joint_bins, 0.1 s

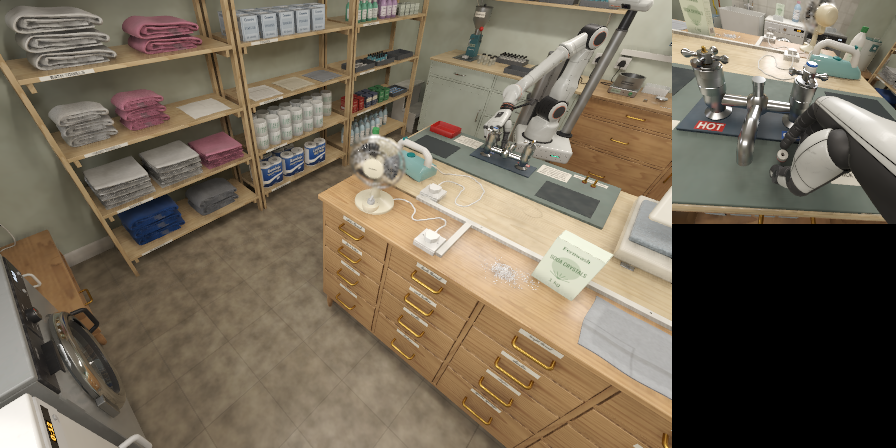R joints 53 -11 145 62 37 -78, 420 -212 895, 25 32 -91, 82 -58 2, 16, tips 21 43 176, 21 97 178, 9 62 104, -14 59 90, -31 57 81. Torso joints 436. Base. Camera 2167 -401 1662, -69 -30 -66, -42 91 2

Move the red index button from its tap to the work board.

128 129 127 128 128 128 27 128 128 128 128 127 128 128 128 128 128 128 129 128 128 128 128 128 128 128
